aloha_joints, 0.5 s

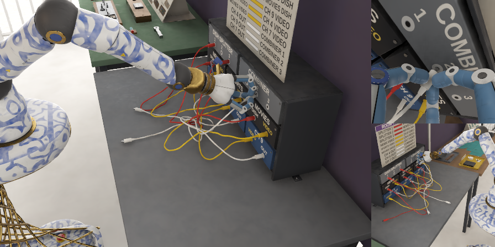R joints 41 49 35 94 -8 -18 38, 770 -155 1035, 91 -2 -42, 19 -87 46, 8, tips 0 -15 133, 7 3 129, -12 6 132. Torso joints 570. Base. Camera 316 -970 1628, 23 76 -60, 96 -29 -1
[0.721, 0.848, 0.603, 1.633, -0.141, -0.310, 0.667, 0.06, 0.000, -0.015, 0.133, 0.007, 0.003, 0.129, -0.012, 0.006, 0.132, 0.570, 0.000, 0.000, 0.000]

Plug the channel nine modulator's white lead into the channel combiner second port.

[0.775, 0.912, 0.669, 1.674, -0.233, -0.509, 0.670, 0.00, 0.000, -0.006, 0.127, 0.005, 0.002, 0.129, -0.003, -0.001, 0.124, 0.570, 0.000, 0.000, 0.000]
